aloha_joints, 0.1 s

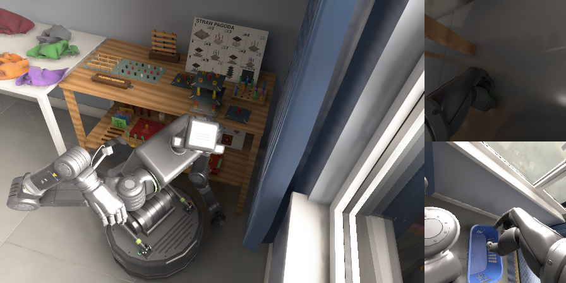R joints 115 135 -14 134 144 -97 18, 207 -337 900, 0 0 -100, 100 8 0, 23, tips 15 20 125, 15 73 125, 7 44 74, -10 40 66, -22 39 59. L joints 18 -1 23 31 -46 -15 85, 199 307 16, -19 -28 -94, -39 -86 33, 7, tips 4 -31 123, 18 -62 107, 6 -43 74, -10 -33 67, -30 -102 104. Torso joints 21. Base. Camera 707 -605 1757, -39 60 -70, 79 61 8
[0.316, -0.014, 0.407, 0.548, -0.799, -0.260, 1.484, 0.07, 0.004, -0.031, 0.123, 0.018, -0.062, 0.107, 0.006, -0.043, 0.074, -0.010, -0.033, 0.067, -0.030, -0.102, 0.104, 2.012, 2.359, -0.242, 2.337, 2.505, -1.696, 0.316, 0.24, 0.015, 0.020, 0.125, 0.015, 0.073, 0.125, 0.007, 0.044, 0.074, -0.010, 0.040, 0.066, -0.022, 0.039, 0.059, 0.021, 0.000, 0.000, 0.000]

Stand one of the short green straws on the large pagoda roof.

[0.261, -0.022, 0.363, 0.663, -0.653, -0.313, 1.376, 0.04, 0.004, -0.034, 0.123, 0.018, -0.062, 0.107, 0.007, -0.043, 0.074, -0.010, -0.032, 0.067, -0.030, -0.100, 0.104, 2.012, 2.359, -0.242, 2.337, 2.505, -1.696, 0.316, 0.24, 0.015, 0.020, 0.125, 0.015, 0.074, 0.125, 0.007, 0.044, 0.074, -0.010, 0.040, 0.066, -0.021, 0.039, 0.059, 0.021, 0.000, 0.000, 0.000]
